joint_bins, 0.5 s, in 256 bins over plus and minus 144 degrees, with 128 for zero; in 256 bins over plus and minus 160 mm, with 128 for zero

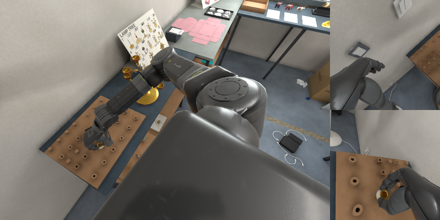R joints 64 36 -102 98 49 -32 21, 415 -49 55, 0 0 -100, 53 85 0, 17, tips 16 31 124, 23 62 125, 6 64 125, -10 40 61, -21 39 55. L joints 101 44 -57 94 83 -116 46, 445 243 541, -26 0 -97, -97 0 26, 96, tips 15 12 123, 21 -106 124, 4 -106 125, -13 -107 122, -28 -104 102. Torso joints 381. Base. Head -55 57. Camera 33 -57 699, 31 -45 -84, -82 -58 0

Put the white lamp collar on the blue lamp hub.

130 129 129 131 130 126 128 6 128 128 128 128 128 128 128 128 128 128 129 126 127 129 126 128 128 128 128 128 128 128 255 128 128 128 128 128 128 128 128 128 128 128 128 128 128 128 128 128 128 128 128 128
